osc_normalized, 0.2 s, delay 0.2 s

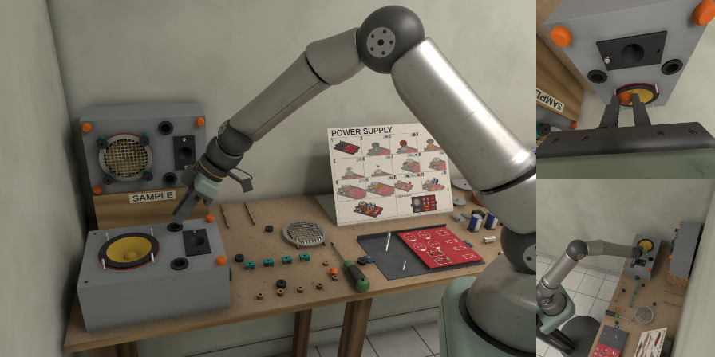R 704 -70 189, 50 29 -81, -50 86 0, 20. Base. Camera 295 597 670, 26 -85 -45, -95 -31 4

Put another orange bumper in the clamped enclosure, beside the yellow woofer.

[0.279, 0.067, 0.008, 0.004, -0.007, -0.082, 0.99, 0.000, 0.000, 0.000]
